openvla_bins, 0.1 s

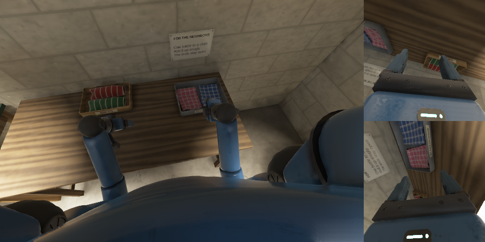R 131 -63 733, -12 -15 98, 16 97 17, 80. L -291 23 697, 4 3 100, -97 23 3, 80. Base. Camera 889, 0 -48 -88

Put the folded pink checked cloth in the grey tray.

done
